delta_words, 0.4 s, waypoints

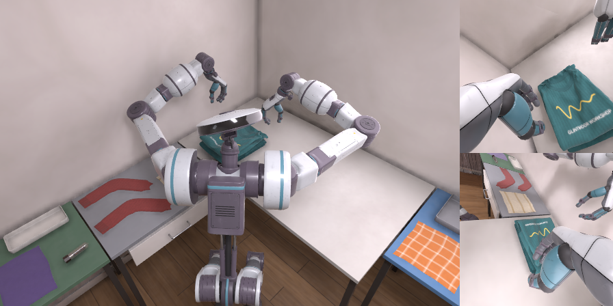R 191 1049 1440, 18 98 -3, -97 18 15, 36, tips 21 30 153, 30 86 154, 6 87 154. L -133 995 1598, -24 95 -21, -70 -32 -64, 37, tips 21 -29 153, 30 -87 154, 6 -86 154. Base. Camera 1292, -3 66 75, 100 5 0

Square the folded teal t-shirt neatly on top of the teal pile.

R left 30 down 30 away 49 tipnear 1 ccw 26 tipleft 7t500500500i500500500m500500500 L right 68 down 52 away 46 tipleft 1t500500500i500500500m500500500 B500500500
